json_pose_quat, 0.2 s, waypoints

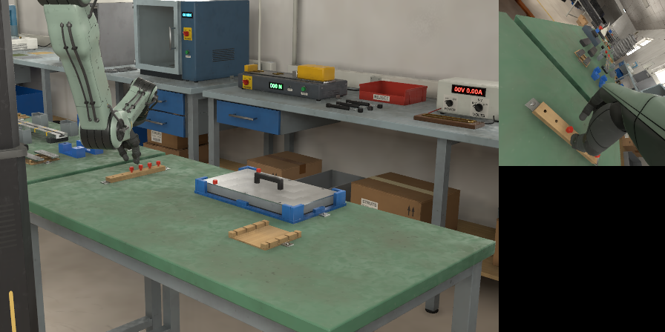R 447 503 64, 23 4 -97, -20 98 0, 19, tips 20 30 149, 20 83 150, 8 52 90, -13 49 80. Base. Camera -479 -1552 624, 54 80 -26, 83 -56 0
{"arm": {"position": [0.447, 0.503, 0.064], "rotation": [0.118, -0.099, 0.988, 0.010], "gripper": 0.019, "thumb": [0.020, 0.030, 0.149], "index": [0.020, 0.083, 0.150], "middle": [0.008, 0.052, 0.090], "ring": [-0.013, 0.049, 0.080]}, "base": [0.000, 0.000, 0.000]}

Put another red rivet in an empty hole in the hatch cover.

{"arm": {"position": [0.447, 0.502, 0.057], "rotation": [0.118, -0.103, 0.988, 0.011], "gripper": 0.015, "thumb": [0.020, 0.033, 0.149], "index": [0.020, 0.078, 0.150]}}
